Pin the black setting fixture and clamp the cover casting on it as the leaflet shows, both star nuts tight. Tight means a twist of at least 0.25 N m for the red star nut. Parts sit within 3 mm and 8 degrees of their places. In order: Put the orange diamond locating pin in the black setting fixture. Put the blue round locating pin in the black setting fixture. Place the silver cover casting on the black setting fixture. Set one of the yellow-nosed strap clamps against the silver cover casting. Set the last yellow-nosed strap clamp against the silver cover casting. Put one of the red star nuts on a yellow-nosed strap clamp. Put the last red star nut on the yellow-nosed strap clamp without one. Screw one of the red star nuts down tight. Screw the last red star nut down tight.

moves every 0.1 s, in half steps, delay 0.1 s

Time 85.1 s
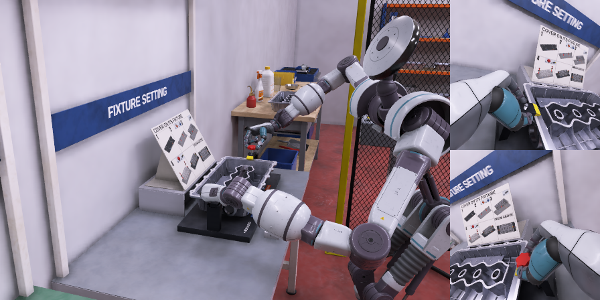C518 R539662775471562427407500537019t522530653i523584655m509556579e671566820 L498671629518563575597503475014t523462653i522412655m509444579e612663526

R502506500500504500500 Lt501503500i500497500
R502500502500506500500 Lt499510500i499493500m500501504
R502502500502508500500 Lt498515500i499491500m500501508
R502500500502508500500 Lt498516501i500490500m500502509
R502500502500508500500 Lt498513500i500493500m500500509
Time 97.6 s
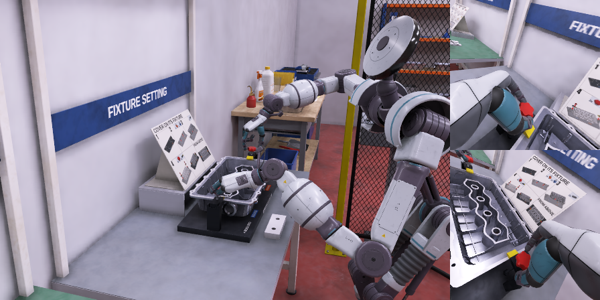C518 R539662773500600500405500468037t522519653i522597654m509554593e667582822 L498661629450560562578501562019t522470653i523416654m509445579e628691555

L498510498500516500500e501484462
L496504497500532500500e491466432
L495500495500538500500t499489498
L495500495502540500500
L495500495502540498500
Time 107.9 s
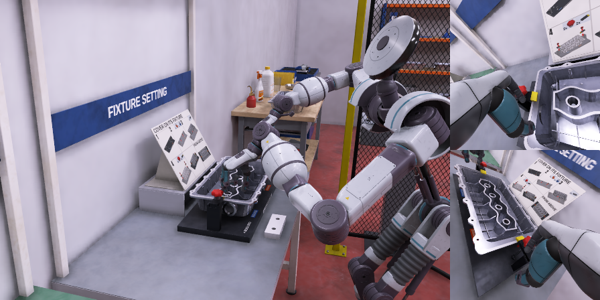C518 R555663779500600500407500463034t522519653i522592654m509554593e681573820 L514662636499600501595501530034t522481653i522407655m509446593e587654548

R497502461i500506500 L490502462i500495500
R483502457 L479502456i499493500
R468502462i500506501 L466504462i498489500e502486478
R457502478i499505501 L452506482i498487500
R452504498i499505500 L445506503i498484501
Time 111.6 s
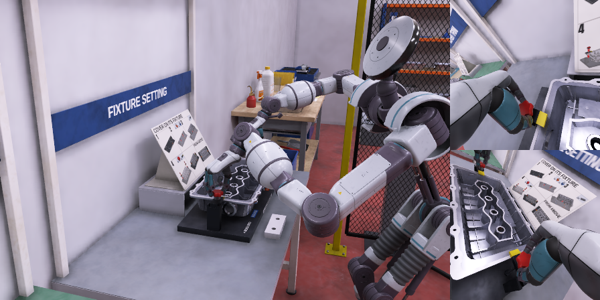C518 R539665772501600500409501459022t521526653i523584654m509554586e665583822 L497663631499600500587500550017t521467652i522413654m509447587e582651555

R500500500500546500500t502512498i502489498m500500496 L500500500500542500500m500500496
R502500498500558500500t501510498i501491498m500500496 L500498500502552500500
R500500498502560500500t503513498i502488497 L500498500502556500500t504478494m500500496e522486445
R500500500502562500500t504515497i502484496m500501498 L500498500502558500500
R500500500502564500500t505517496i503482495m500502498 L500498500502560500500
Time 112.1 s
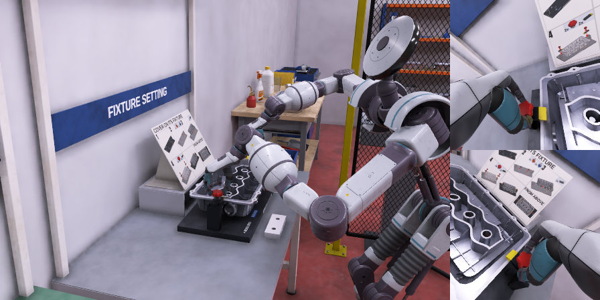C518 R539665772501600499400501502022t519527653i523584654m509554580e666582822 L497663631500600500599500510017t521467652i522414654m509446581e585649545

R500500500502558500500t505520495i503480494 L498498500502560500500m500498499
R500500500502552500500t506521495i503478493 L498498500502558500500
R500500500502546498500i502479494 L500498500504554501500
R500498500502546498500 L500498502504548501500e509484473
R502498500502546498500t509521495 L500498502502544500500
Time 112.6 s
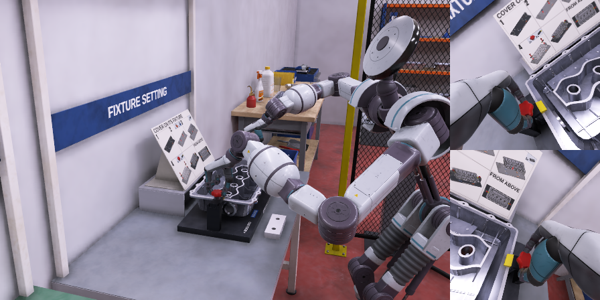C518 R539665772500600499412500548022t517527652i524584654m509556578e659586822 L497664630500600500591500459018t521467653i522414654m509445579e590646535

R502500500500544498500 L498498502502544500500
R502500500500532498500t511521496 L500498502502544500500
R504498501502516498500 L500498502502542500500
Rt513521496i501480494 L500498502502530500500
R504500503500504498500
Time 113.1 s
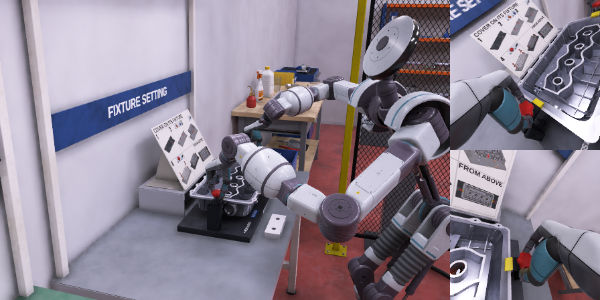C518 R538665772500600500427500569022t515528652i524584654m509556578e652591821 L497664630499600500568501427018t522468653i523414654m509445579e589642532

hold
hold
R504498501500518498500t512522495 L499498504500532500500
R504498501500532498500 L499498504500562500500
R502500500500538498500 L499498504500574500500
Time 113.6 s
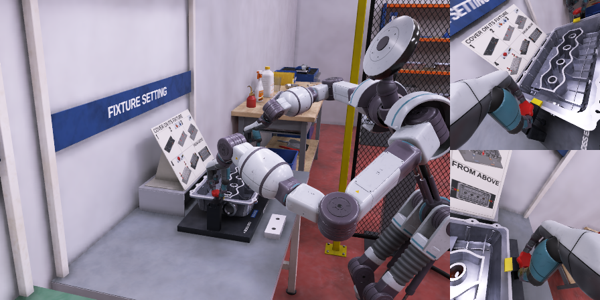C518 R538665772500600500433500574022t517528653i524584654m509556578e650592821 L497664630499600500554500416018t522468653i523414654m509445579e589641532

R504500501500536498500t513521495 L500498502500572500500
R504498501500524498500 L501498504500562500500
R504498501500512498500 L501498504500550500500
L501498504500546498500
L501498504500544498500
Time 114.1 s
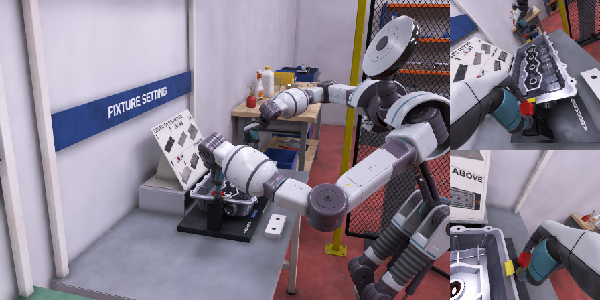C518 R538665772500600500448500585021t522528653i524584654m509556578e644596819 L497664630499600501500501400018t523468653i523414654m509445579e582637539

L501498504500544500500
L503498505498542500500
L503498505498526500500
hold
L504498503
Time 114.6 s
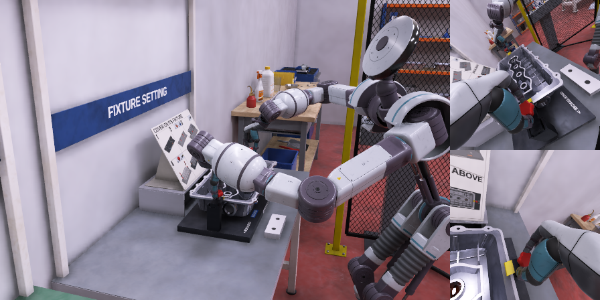C518 R538665772500600500448500585021t522528653i524584654m509556578e644597819 L497663630499600501468500405018t523468653i523415654m509445579e576634548

hold
R506500503500506498500 L504498503500506498500
R506500503500518498500e481504495 L504498503500532500500e479482527
R506500503500532498500 L503500505500558500500
R508500503500538498500 L503500505498572500500e457460562
R510500504500536498500t504520496i501478494 L503498505498574500500e456440555
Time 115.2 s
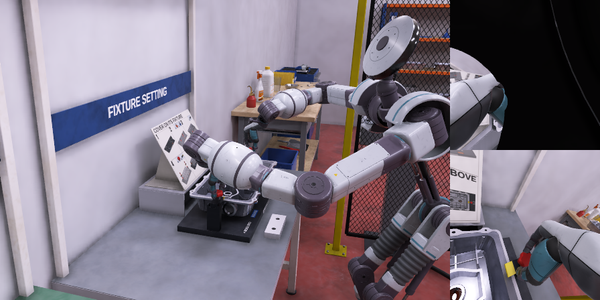C518 R538665772500600500457500590020t525530652i524584654m509556578e641598818 L497664630499600502448501414018t523468653i523414654m509445579e572631553

R512498502500524498500t496515497i502478494 L504498503498564500500e462430542
Rt497516496 L504498503498552500500e470432533
Rt499518495i502477493 L506498503496546499500e475438530
L506498503496544499500e479440529
R516500503 L506498503498544500500t500478494m500500499e481442529
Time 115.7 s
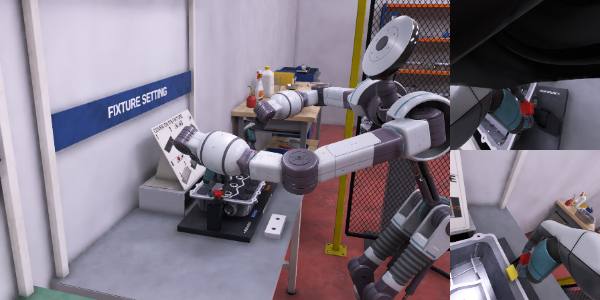C518 R537664772499600499472500596013t524535652i525582655m509556578e636600817 L496664631499600502411500454018t524468653i523414654m509445579e563615563

L506498503498542500500e485448530
L504498501498526502500
L504498501
L504498501498502500500
Lt498478494
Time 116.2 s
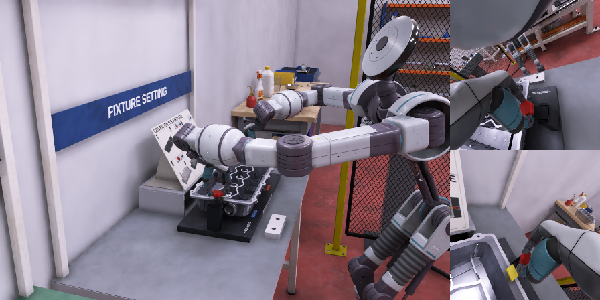C518 R537664772499600499472500596013t524535652i525582655m509556578e636601817 L496664631499600501402499480018t524467653i523414654m509445578e560605567

hold
R516500503501504496500 Lt498484496i502515497
R516500503501508496500 L506496501t500494499i501505499e498488498
R516500503500512498500 Lt501500500i500499500e498482498
R518500503500526498500 Lt501501500
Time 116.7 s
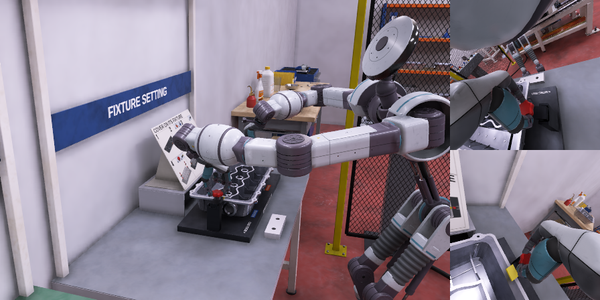C518 R537664772500600500473500596013t524535652i525582655m509556578e635601817 L496663630500600501402500480019t523468653i522414654m509445578e560604568

R518500503501540496500 L504496501i500499500e500486500
R518500503501544496500 L504496501t500501500e498488502
R520502503501542496500e466506486 Lt500502500i500497500
R522502502501538496500e466484488 Lt499508500i499493500m500501504
R522500502501534494500e471468493 Lt498511500i499489500m500500507
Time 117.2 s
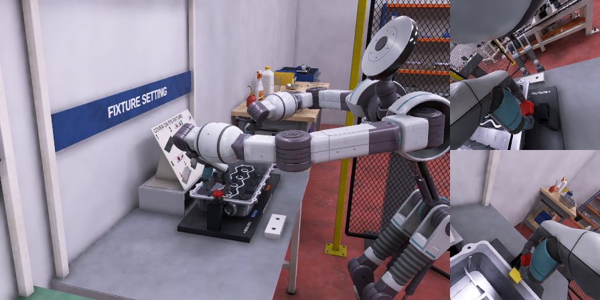C518 R536665772498600499501501600013t516534652i527580654m509556578e628604814 L496664631500600500402500480022t524470653i522411654m509445578e559601568

R522500500501532494500e473466493 Li499493500m500500507
R524500500501530496500e479470494 L506494499500494502500i500498500m500500508
R526500500501522496500e489484496 L506494499500464500500t499502500m500500507
Re498496500 L507492497502432500500m500501506
L507492495502416500500
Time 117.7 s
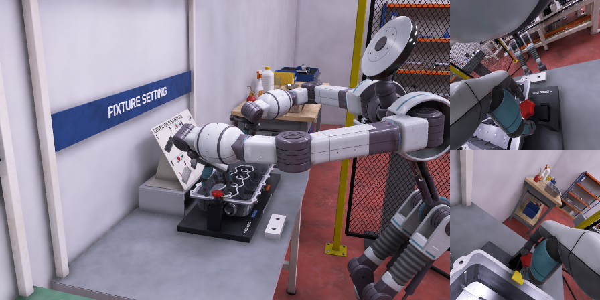C518 R535665773498600500521500598013t512533651i528578654m509556578e622596812 L496664631500600500405500470037t522481653i521402654m509445589e560602566

R527500497 L509494495502414500500
L507494497504414501500
L507492497504414501500
L507492497504414501500e548506409
L507494497504414503500e550496411
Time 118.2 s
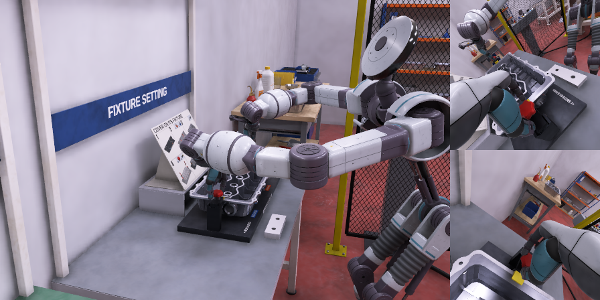C518 R535665773499600500522500598014t512533651i528578654m509556578e622596812 L496664631500600499454499411037t522481653i522403654m509446592e569606544

L507492497504412503500
L509492497506414503500e547478425
L509492497506422503500
L509492497504430503500
L510494500504446503500
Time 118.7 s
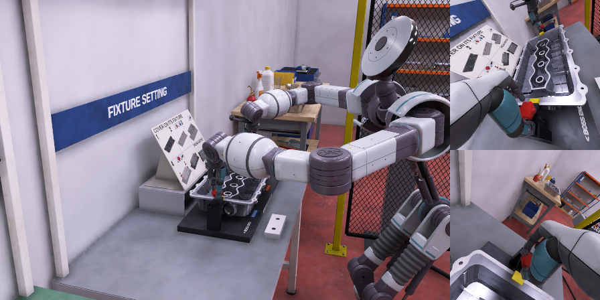C518 R535665773499600500522500598014t512533651i528578654m509556578e622596812 L496663631500600499530499404037t522481653i522403654m509446592e580601525

L508492501504474503500
L508494499502492502500
hold
hold
hold
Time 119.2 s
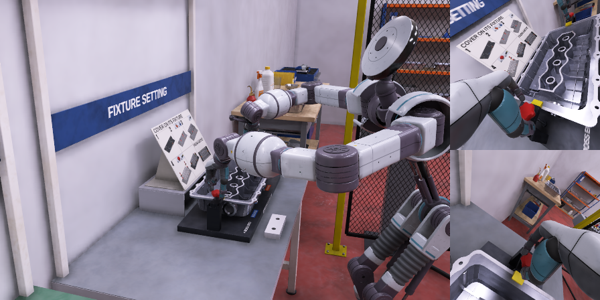C518 R535665773499600500522500598013t512533651i528578654m509556578e622596812 L496663631500600501552501415037t522481653i522403654m509446592e582598521

hold
hold
L509494497
L513492496
L513490496
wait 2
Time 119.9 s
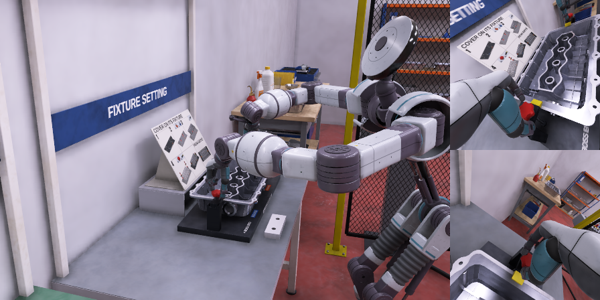C518 R535665773499600500522500598014t512533651i528578654m509556578e622596812 L497663631499600501552501415037t522481653i522403654m509446592e583598521

hold
L508494499500486500500t500497500i500503500
L508494499500472500500t500495500i500504500e503482494
L508494499500468502500i500504500e503480494
L506492499500470502500t499496500i500504500e503486496
L509498497500480500500t499497500i500504500
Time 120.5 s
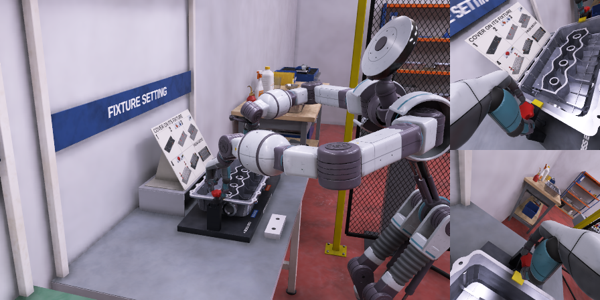C518 R535665773499600500522500598014t512533651i528578654m509556578e622596812 L497663631500600501565501424031t522477653i522406654m509446592e583596520

L511498498498490498500t499497500i500504500
Lt500497500i500504500
L508494499t500496500i500504500
Lt500496500i500499500
Lt500496500
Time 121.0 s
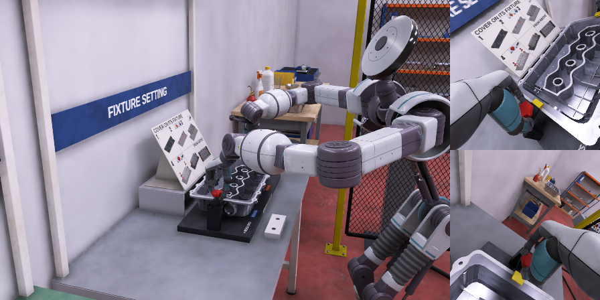C518 R535665773499600500522500598014t512533651i528578654m509556578e622596812 L498664631501600500573499431025t521473653i522411655m509446592e583595520

Lt500496500
Lt500496500
Lt501493499i501508499m500500499
Lt501485496i502516497m500500496
Lt502478494i503523495
Lt502482495i503518496m500500496
Lt502480495i503520496m500500496
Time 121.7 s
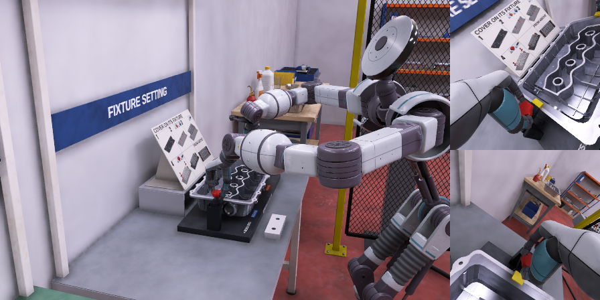C518 R535665773499600500522500598013t512533651i528578654m509556578e622596812 L498664630501600500573499431018t521467653i522413654m509446589e583595520

Lt502478494i503521495m500500496
L508494501500504500500m500500496
L508494499500524500500m500500496
L508494499500546500500m500500496
L508494499502556500500t502481495i503519496m500500496
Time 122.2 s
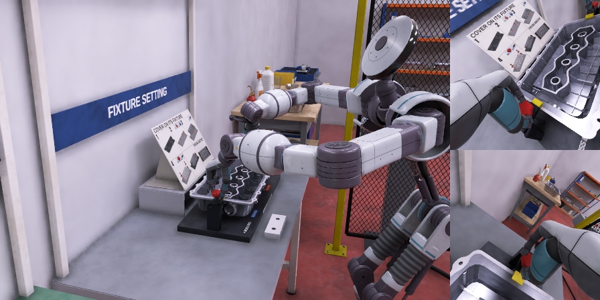C518 R535665773499600500522500598014t512533651i528578654m509556578e622596812 L498664630501600499564499423017t521467653i522413654m509446583e583595520

L508494501502558500500t501489498i501512498m500499497
L508494501502558500500t501487497i502514497
L508496501500558500500t500484496i502516496m500498499e478520531
L510496502500554500500t500481495i503518496
L510496502500548500500t499479494i503520495
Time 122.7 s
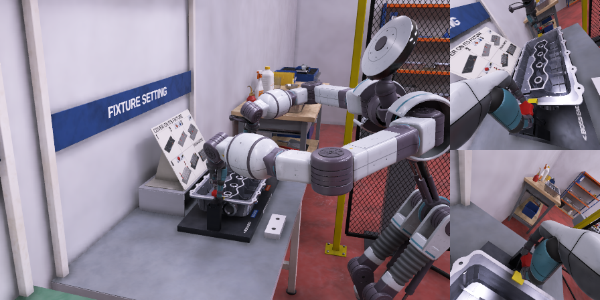C518 R535665773499600500522500598013t512533651i528578654m509556578e622596812 L497663630500600500517500401019t524468653i522413654m509444579e580602525

L512496502500546498500t499478493i503521494
L512496502498546498500
L512496502498546500500t497478494e474504542
L514496502500544500500e475500540
L514496502500530500500
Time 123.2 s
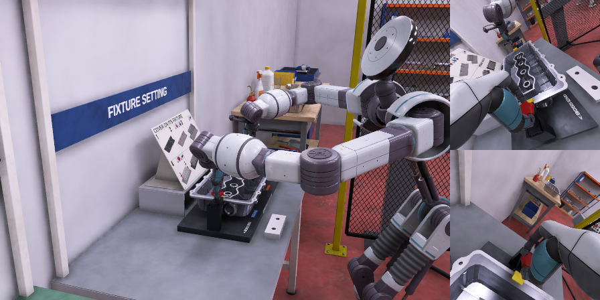C518 R535665773499600500522500598013t512533651i528578654m509556578e622596812 L497663630500600500477500403019t527468653i522413654m509444579e574605534

L514496500t493478494
hold
Lt491478493i504522494
L516496501498508498500
L516496501498520498500
L514496498500532500500t490478493
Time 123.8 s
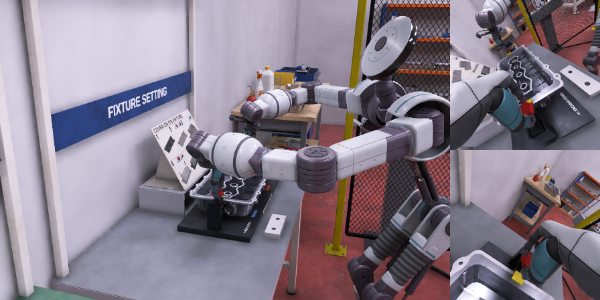C518 R535665773499600500522500598013t512533651i528578654m509556578e622596812 L497663631501600500468501405020t528468653i522412654m509444579e572605538

L514496498500538500500
L514496500498538500500
L508496501498526500500
Lt491478494
hold
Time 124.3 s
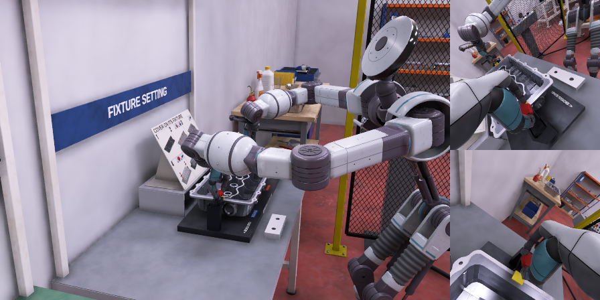C518 R535665773499600500522500598013t512533651i528578654m509556578e622596812 L498663630502600500446501416020t527468653i522413654m509444579e569606544

Lt489478494
L506496501500506502500
L506496501500518502500e491492519
L506496503500530500500t488478493i504522494
L503496505500536500500
L501496506500536502500t497477493i502518495
